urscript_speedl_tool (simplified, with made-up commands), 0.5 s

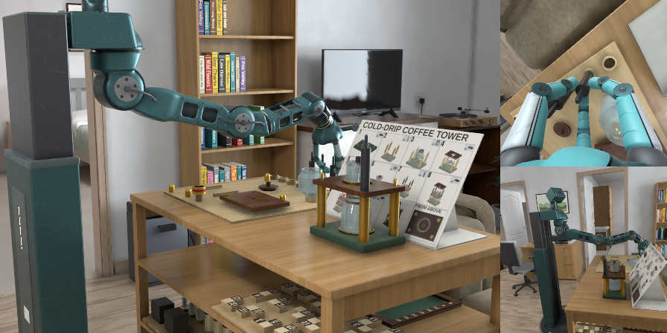R 261 351 1931, 19 97 17, -53 25 -81, 20, tips 0 -19 153, 15 9 153, -15 9 153. Base. Camera 1273, 0 18 98, 100 1 0

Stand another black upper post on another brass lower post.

speedl(in_tool([0.000, 0.000, -0.001, 0.00, 0.00, 0.00]), a=5)
rq_move(252)
set_thumb([0.000, 0.026, -0.014])
set_index([-0.029, -0.016, -0.019])
set_middle([0.028, -0.017, -0.018])
set_base([0.000, 0.000, 0.000])
